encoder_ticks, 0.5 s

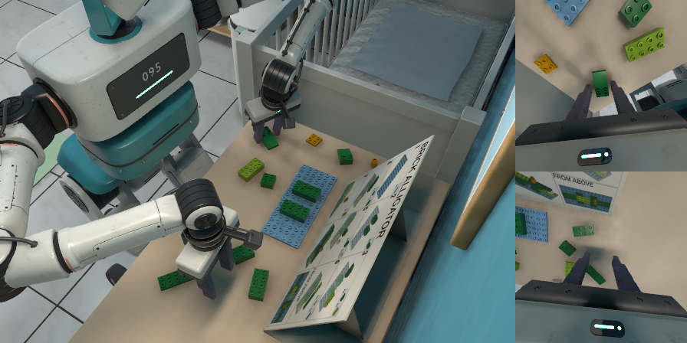R joints 98 42 -92 102 -84 92 -132, 460 -180 117, 1 0 -100, 21 -98 0, 54. L joints 108 53 -124 136 96 -77 55, 246 233 22, -24 10 -97, -38 -93 0, 46. Torso joints 246. Base. Camera 799 -419 977, -41 45 -79, 77 64 -4
3159,2521,1004,3210,1091,3091,551,54,3276,2657,638,3595,3145,1169,2670,46,246,0,0,2048

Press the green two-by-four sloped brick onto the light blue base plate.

3159,2521,1004,3210,1091,3091,551,54,3292,2660,652,3599,3168,1154,2664,0,246,0,0,2048
